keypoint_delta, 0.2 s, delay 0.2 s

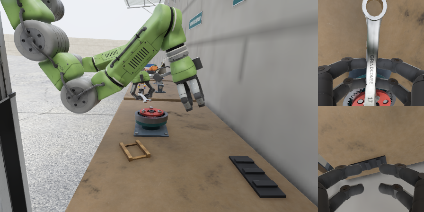R 120 148 562, 42 91 0, 18 -8 98, 25, tips 18 -21 131, 18 21 130, -18 20 131, -18 -20 131. L -69 238 1000, 18 98 2, 95 -17 27, 11, tips 19 14 129, 18 -13 129, -18 -14 129, -18 14 130. Base. Camera 346, 1 26 97, 100 -5 0

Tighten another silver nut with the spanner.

R501500500499501496500501505t500500500i500501500m500500500r500500500 L554505537453508486471498502t500487491i501522486m501524482r501477486 B500500500
